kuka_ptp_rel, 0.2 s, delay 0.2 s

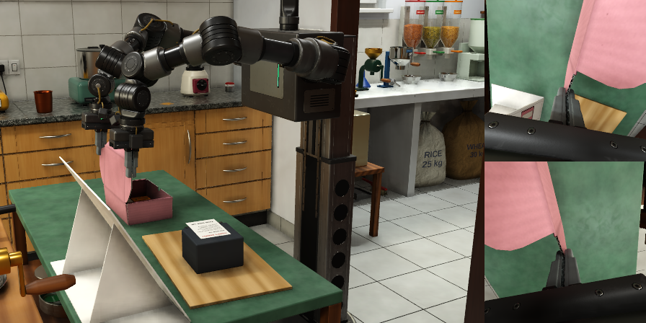R joints 104 4 -127 64 -60 25 -118, 656 -129 166, 7 1 -100, 100 2 7, 2. L joints 104 8 -125 67 -62 22 -117, 650 157 167, 7 0 -100, -100 -2 -7, 2. Torso joints 761. Base. Camera 1121 1677 618, -46 -85 -26, -88 47 0

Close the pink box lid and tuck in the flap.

R: PTP_REL {A1 -0.35, A2 1.57, A3 2.66, A4 3.16, A5 -1.41, A6 -3.34, A7 8.68}
R: GRIP(0.0)
L: PTP_REL {A1 -0.32, A2 1.62, A3 2.43, A4 3.27, A5 -1.21, A6 -3.11, A7 8.66}
L: GRIP(0.0)
